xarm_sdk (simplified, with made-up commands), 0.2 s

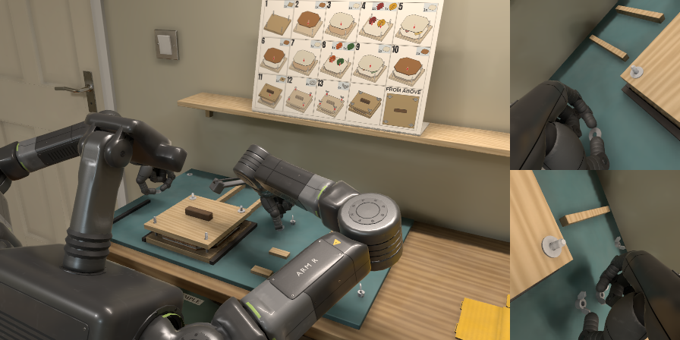R 640 -86 31, 13 -31 -94, 93 38 0, 16, tips 17 25 106, 17 69 108, 6 44 74, -10 41 66, -21 39 60. L 574 241 63, 1 0 -100, -97 26 -1, 5, tips 17 -32 107, 18 -60 108, 6 -45 64, -10 -42 57, -22 -41 52. Base. Camera -238 -512 578, 80 46 -39, 49 -87 -1
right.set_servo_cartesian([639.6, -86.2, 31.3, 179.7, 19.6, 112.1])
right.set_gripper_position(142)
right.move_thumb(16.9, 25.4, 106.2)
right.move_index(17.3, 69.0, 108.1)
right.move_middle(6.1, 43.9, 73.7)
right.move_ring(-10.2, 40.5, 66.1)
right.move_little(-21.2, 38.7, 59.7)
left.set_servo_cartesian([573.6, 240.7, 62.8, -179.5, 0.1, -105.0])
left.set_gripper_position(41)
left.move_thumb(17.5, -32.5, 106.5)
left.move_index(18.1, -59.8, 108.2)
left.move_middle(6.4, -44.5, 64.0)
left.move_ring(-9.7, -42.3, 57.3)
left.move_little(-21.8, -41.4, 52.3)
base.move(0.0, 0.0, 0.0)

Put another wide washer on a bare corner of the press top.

right.set_servo_cartesian([639.2, -86.5, 31.5, 179.7, 19.6, 112.1])
right.move_thumb(16.6, 25.4, 106.7)
right.move_index(17.3, 69.1, 108.1)
right.move_middle(6.1, 43.9, 73.9)
right.move_ring(-10.3, 40.6, 65.4)
right.move_little(-20.8, 38.6, 59.8)
left.set_servo_cartesian([527.4, 204.5, 78.4, -179.9, -0.2, -105.2])
left.set_gripper_position(0)
left.move_thumb(17.6, -35.1, 105.1)
left.move_index(19.0, -54.8, 105.5)
left.move_middle(6.5, -44.6, 64.0)
left.move_ring(-9.8, -42.6, 57.2)
left.move_little(-21.3, -40.6, 52.1)
base.move(0.0, -0.2, 0.0)
